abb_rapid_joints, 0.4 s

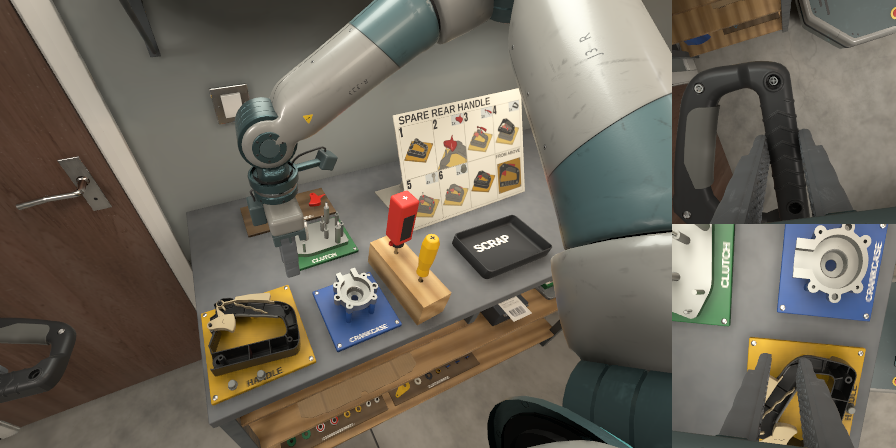R joints 122 23 -126 120 -73 59 -3, 492 -102 146, -1 -2 -100, -100 7 1, 26. L joints 114 65 -112 132 97 -84 -34, 441 328 162, 0 0 -100, -99 15 0, 29. Torso joints 726. Base. Head -24 44. Camera 130 -32 595, 65 -29 -70, -41 -91 0
T_ROB_R: MoveAbsJ [121.7,22.9,-126.1,120.3,-72.5,58.6,-3.3], vmax, fine, tool0;
T_ROB_R: g_MoveTo 25.6;
T_ROB_L: MoveAbsJ [114.3,65.3,-111.8,132.2,97.4,-83.6,-34.2], vmax, fine, tool0;
T_ROB_L: g_MoveTo 29.3;
Set_torso [726.3];
Set_base [0.0,0.0,0.0];
Set_head [-24.0,44.1];

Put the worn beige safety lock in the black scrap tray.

T_ROB_R: MoveAbsJ [115.9,12.4,-128.3,113.3,-75.7,52.5,22.8], vmax, fine, tool0;
T_ROB_R: g_MoveTo 23.4;
T_ROB_L: MoveAbsJ [114.4,65.3,-111.7,132.4,97.4,-83.6,-34.0], vmax, fine, tool0;
T_ROB_L: g_MoveTo 0.0;
Set_base [0.0,0.2,0.0];
